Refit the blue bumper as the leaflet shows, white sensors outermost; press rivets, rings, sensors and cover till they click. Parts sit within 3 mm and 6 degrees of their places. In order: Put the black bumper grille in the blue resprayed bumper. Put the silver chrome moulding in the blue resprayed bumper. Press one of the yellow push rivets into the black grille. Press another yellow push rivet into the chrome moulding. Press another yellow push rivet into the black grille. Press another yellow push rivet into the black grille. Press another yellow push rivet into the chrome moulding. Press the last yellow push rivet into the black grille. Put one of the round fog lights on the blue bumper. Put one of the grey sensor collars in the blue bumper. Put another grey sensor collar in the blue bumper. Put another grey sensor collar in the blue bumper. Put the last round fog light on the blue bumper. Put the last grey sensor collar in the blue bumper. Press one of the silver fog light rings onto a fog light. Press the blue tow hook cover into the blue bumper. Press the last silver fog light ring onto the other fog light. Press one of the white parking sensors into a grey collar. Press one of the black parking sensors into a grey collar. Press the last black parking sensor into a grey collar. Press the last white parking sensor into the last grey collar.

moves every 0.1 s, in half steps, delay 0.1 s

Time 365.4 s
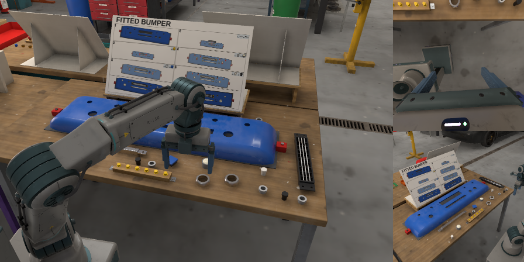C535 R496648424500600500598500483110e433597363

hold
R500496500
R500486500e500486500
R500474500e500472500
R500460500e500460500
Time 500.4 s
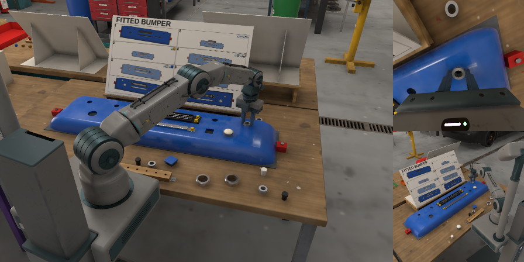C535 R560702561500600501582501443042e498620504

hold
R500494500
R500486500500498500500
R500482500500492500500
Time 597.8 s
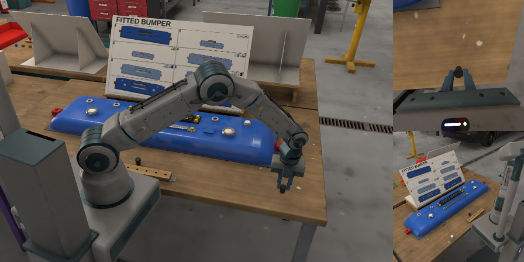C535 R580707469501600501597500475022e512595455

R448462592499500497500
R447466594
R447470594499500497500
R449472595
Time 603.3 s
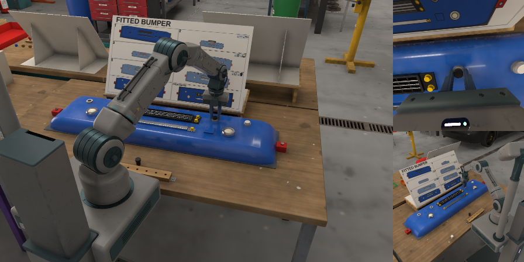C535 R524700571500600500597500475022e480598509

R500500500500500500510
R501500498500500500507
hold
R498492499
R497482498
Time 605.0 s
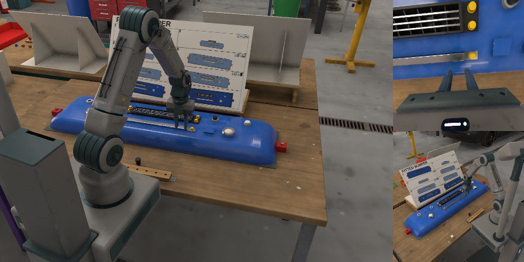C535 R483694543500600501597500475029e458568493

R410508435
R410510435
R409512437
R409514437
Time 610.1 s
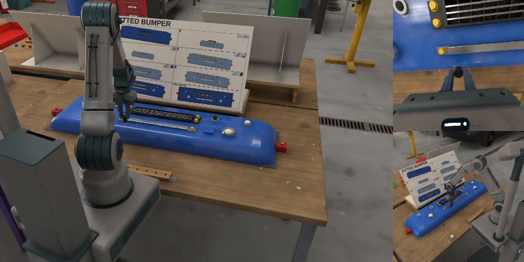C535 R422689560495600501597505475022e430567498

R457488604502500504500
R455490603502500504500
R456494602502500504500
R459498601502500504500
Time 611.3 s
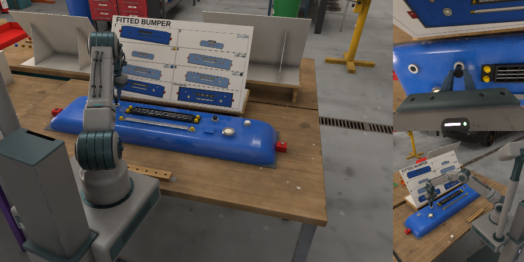C535 R404692604489599502596511475022e422597524

hold
hold
R500500500
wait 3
R500502500
R502506501
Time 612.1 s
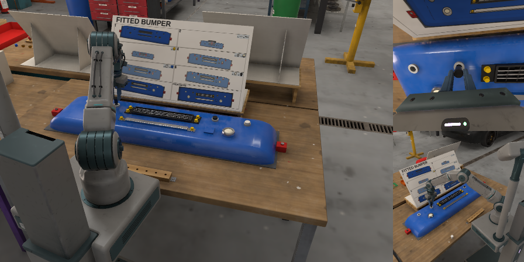C535 R404692604489599503596511475022e422597524

R501510503
R500510500
R500508500
R504504498
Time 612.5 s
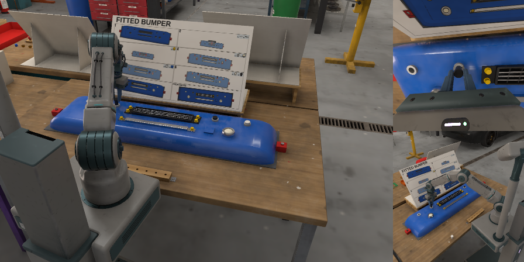C535 R404694604489599503596511475022e422598524

R504504500499500497500
R500504500497500489500
R497506501495500484500
R497508501496500486500
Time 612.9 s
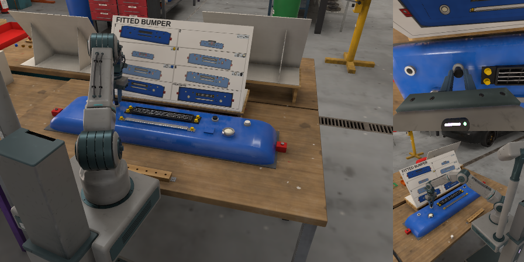C535 R404695604492600502596508475023e421599525

R497510501499500490500
R498510499
R498512499
R500512500
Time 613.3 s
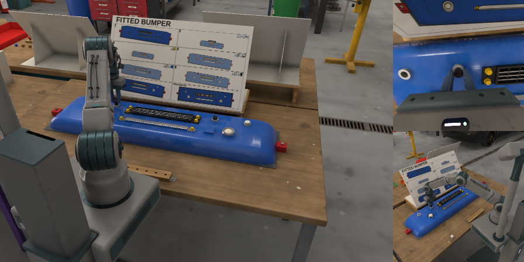C535 R403697604500600500597500475023e416602526

R502512501
R500512500
R500512500
R500516500
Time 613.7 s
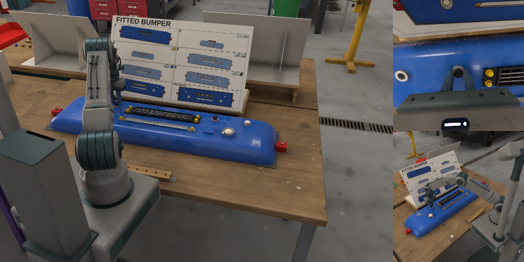C535 R403699604500600500597500475023e416603526

R500522500
R500526500
R500528500
R501502503
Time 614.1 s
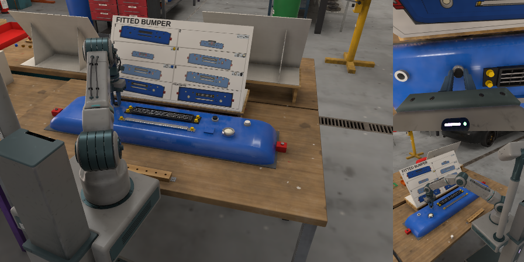C535 R403700604499600501597501475023e416603526

hold
hold
hold
hold
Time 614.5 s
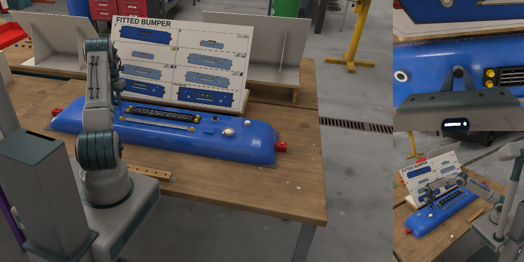C535 R403700604499600500597501475022e416603526

hold
R502502501500500500510
R500502500500500500507
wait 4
R502498501
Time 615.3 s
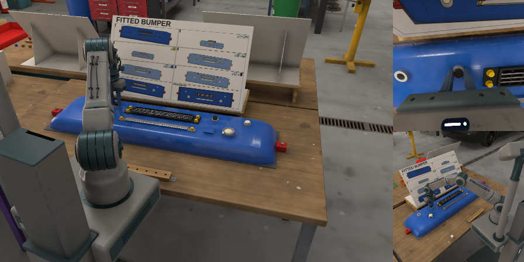C535 R403700604499600500597501475030e416603526

R501488498
R499478497
R490472481
R481474460
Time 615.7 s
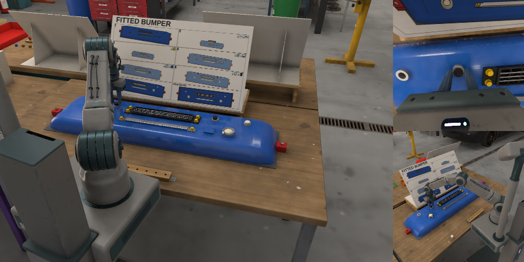C535 R403698604499600500597501475029e416602526

R468480434
R459488415
R453494404
R452500402
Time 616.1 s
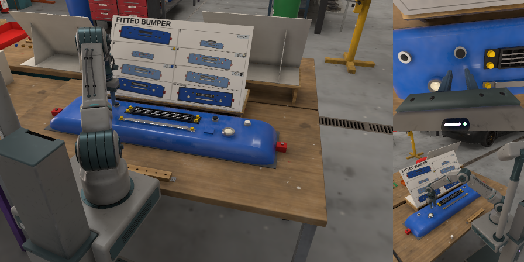C535 R397694592499600500597501475029e414590518

R452504402
R452506402
R451508403
R452510402
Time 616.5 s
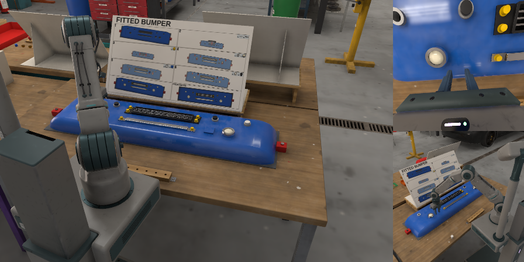C535 R388694574500600500597501475029e408579508

R452510402
R452510402
R454512403
R454516403
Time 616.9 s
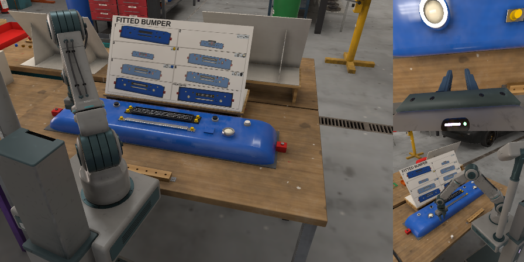C535 R376697551500600500597500475029e402572498

R453516404
R454516407
R459516415
R464516425
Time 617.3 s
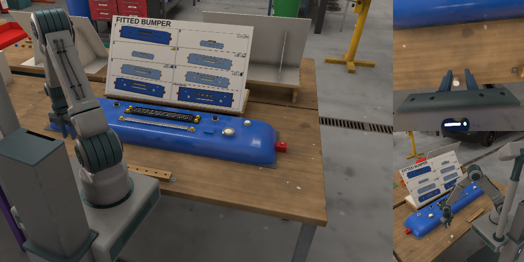C535 R366700531500600500597500475029e396569490

R471516442
R480516459
R489516478
R496516491
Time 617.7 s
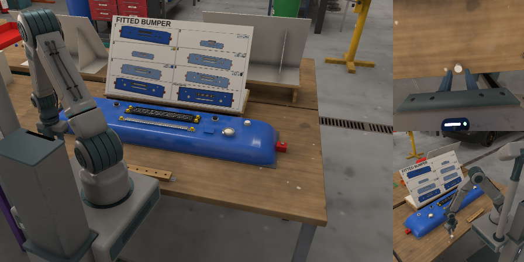C535 R360703518500600500597500475029e390569485

R501510498
R500504500
hold
R500500500
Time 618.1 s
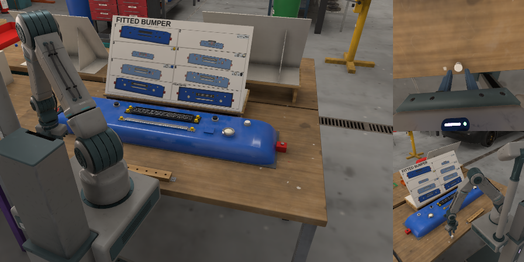C535 R359706517500600500597500475029e388570486

hold
hold
R500500500500500500508
hold
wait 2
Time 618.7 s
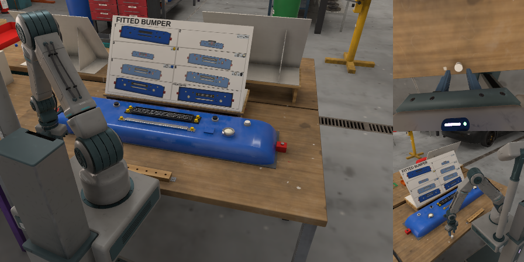C535 R359706517500600500597500475037e388570486

R502502501
R502510501
R500522500
R500534500
R500536500
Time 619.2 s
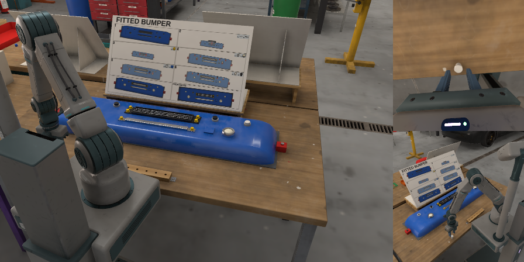C535 R359708517500600500597500475037e387572487

R500528500
R500516500
hold
hold
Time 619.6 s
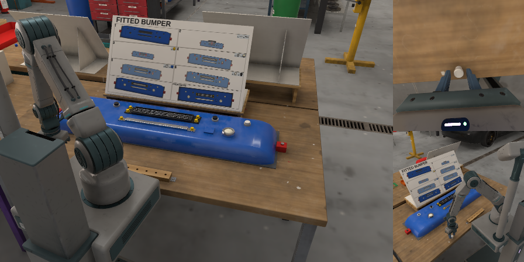C535 R359714517500600499597500475037e384576490

hold
R501500498502500501462
hold
R500500500500500500500
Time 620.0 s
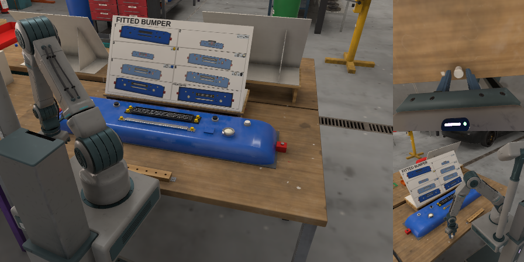C535 R359714517499600500597501475023e384576490

hold
hold
hold
R500492500
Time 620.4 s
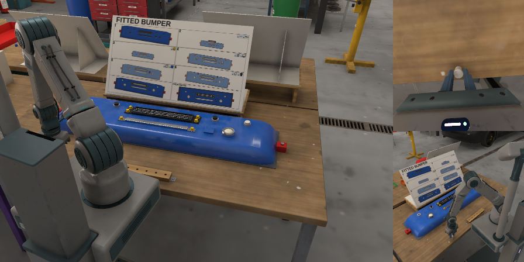C535 R359714517499600500597501475023e384576490

R500482504
R496476523
R493474544
R489470565
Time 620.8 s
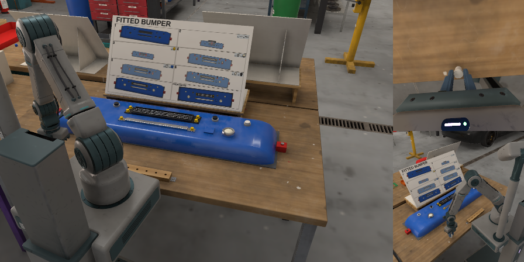C535 R359711519499600500597501475023e386574489

R486466570
R487468564
R491476552
R493484537
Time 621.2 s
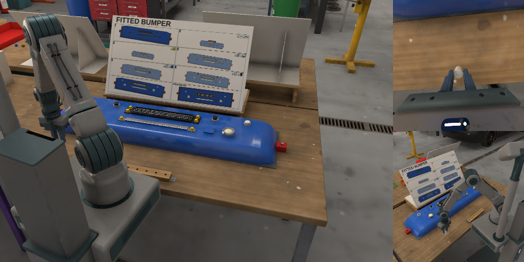C535 R356704534499600500597501475023e389575493

R494490522
R497494510
R501498503
hold
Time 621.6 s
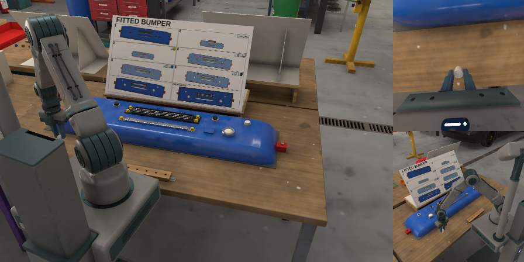C535 R355702538499600500597501475023e390575494

hold
B501500500
B508500500
B519500500
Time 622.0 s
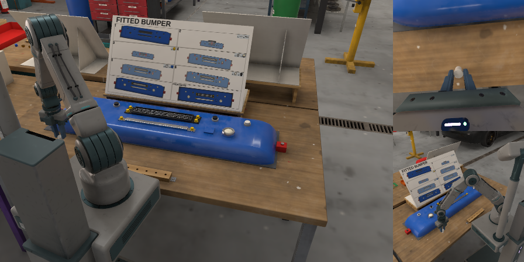C535 R356702538499600500597501475023e390575494

B525500500
B519500500
hold
hold
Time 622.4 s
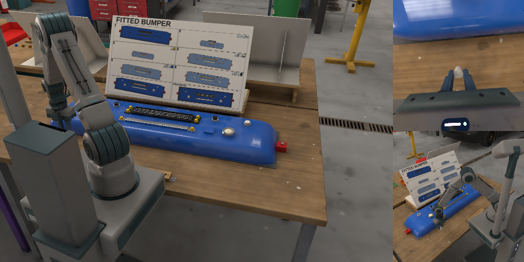C535 R359702546499600500597501475023e393575502

hold
hold
hold
hold
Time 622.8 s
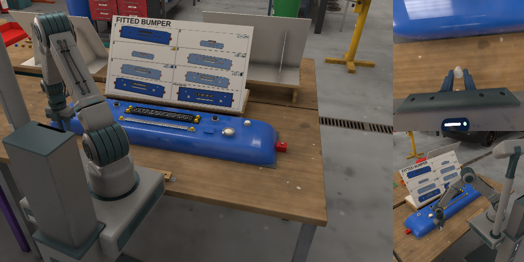C535 R359702545499600500597501475023e393575501

R501488503
R502476513
R505464535501500503500
R508460559
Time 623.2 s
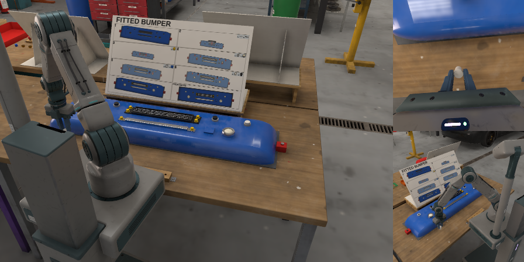C535 R359700546499600500597501475023e394574501

R509462586502500505500
R511472603502500505500
R513480611502500505500
R515486612502500505500
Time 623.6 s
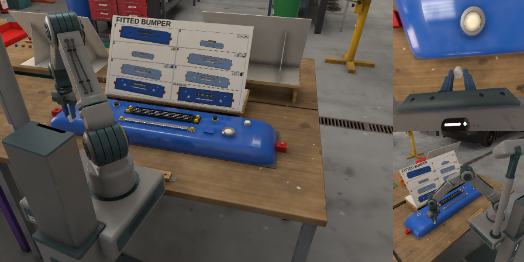C535 R361692565496600501597504475023e399576506

R513492611
R513494611502500504500
R513498611502500505500
R514498609502500505500
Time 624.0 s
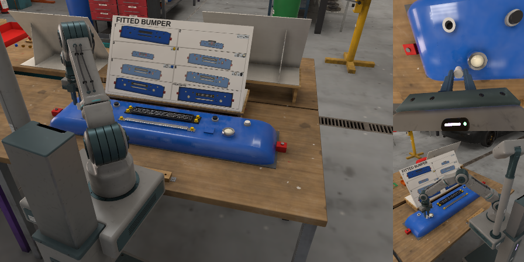C535 R364690589493600501597507475023e402587518

R513500599502500505500
R509502586502500504500
R507502568502500504500
R507504552
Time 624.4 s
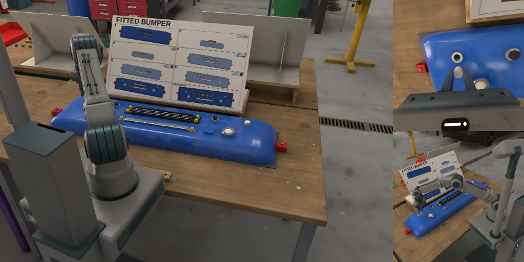C535 R367690609490599502596510475023e404602529

R504508530
R501512510
R500508500
hold
